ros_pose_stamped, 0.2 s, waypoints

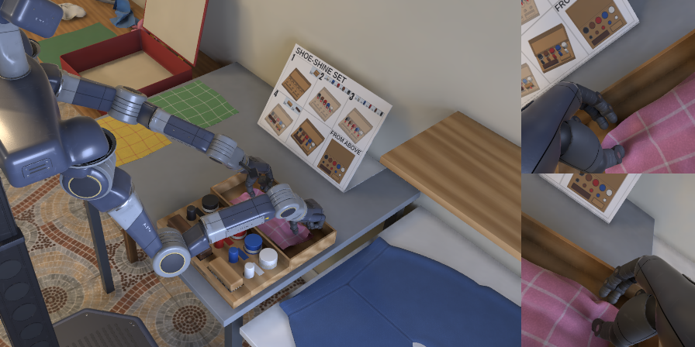R 607 -309 34, 2 11 -99, 100 6 3, 28, tips 15 25 125, 23 68 126, 6 67 125, -10 41 66, -21 39 59. L 590 -122 31, 2 -5 -100, -100 -9 -2, 29, tips 15 -25 124, 24 -69 125, 6 -68 126, -10 -40 66, -21 -39 59. Base. Camera -196 -1164 1290, 45 59 -67, 82 -58 4
right_pose: {position: {x: 0.6070, y: -0.3093, z: 0.0338}, orientation: {x: -0.683, y: -0.728, z: -0.046, w: 0.028}}
right_gripper: {position: 0.0279}
right_thumb: {thumb_x: 0.0149, thumb_y: 0.0247, thumb_z: 0.1249}
right_index: {index_x: 0.0234, index_y: 0.0681, index_z: 0.1256}
right_middle: {middle_x: 0.0061, middle_y: 0.0672, middle_z: 0.1249}
right_ring: {ring_x: -0.0098, ring_y: 0.0406, ring_z: 0.0656}
right_little: {little_x: -0.0210, little_y: 0.0391, little_z: 0.0593}
left_pose: {position: {x: 0.5904, y: -0.1223, z: 0.0308}, orientation: {x: 0.738, y: -0.674, z: 0.027, w: 0.012}}
left_gripper: {position: 0.0287}
left_thumb: {thumb_x: 0.0153, thumb_y: -0.0246, thumb_z: 0.1244}
left_index: {index_x: 0.0237, index_y: -0.0685, index_z: 0.1251}
left_middle: {middle_x: 0.0064, middle_y: -0.0681, middle_z: 0.1256}
left_ring: {ring_x: -0.0097, ring_y: -0.0403, ring_z: 0.0659}
left_little: {little_x: -0.0211, little_y: -0.0392, little_z: 0.0593}
base: {forward: 0.0000, left: 0.0000, turn_left: 0.000}

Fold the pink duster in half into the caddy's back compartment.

right_pose: {position: {x: 0.6093, y: -0.3102, z: 0.0357}, orientation: {x: -0.683, y: -0.728, z: -0.045, w: 0.029}}
right_gripper: {position: 0.0311}
right_thumb: {thumb_x: 0.0148, thumb_y: 0.0240, thumb_z: 0.1251}
right_index: {index_x: 0.0232, index_y: 0.0683, index_z: 0.1255}
right_middle: {middle_x: 0.0061, middle_y: 0.0739, middle_z: 0.1259}
right_ring: {ring_x: -0.0098, ring_y: 0.0407, ring_z: 0.0657}
right_little: {little_x: -0.0217, little_y: 0.0389, little_z: 0.0594}
left_pose: {position: {x: 0.5933, y: -0.1211, z: 0.0320}, orientation: {x: 0.738, y: -0.674, z: 0.026, w: 0.013}}
left_gripper: {position: 0.0310}
left_thumb: {thumb_x: 0.0150, thumb_y: -0.0255, thumb_z: 0.1241}
left_index: {index_x: 0.0236, index_y: -0.0689, index_z: 0.1258}
left_middle: {middle_x: 0.0065, middle_y: -0.0729, middle_z: 0.1266}
left_ring: {ring_x: -0.0098, ring_y: -0.0404, ring_z: 0.0660}
left_little: {little_x: -0.0209, little_y: -0.0392, little_z: 0.0593}
base: {forward: 0.0001, left: 0.0000, turn_left: 0.000}
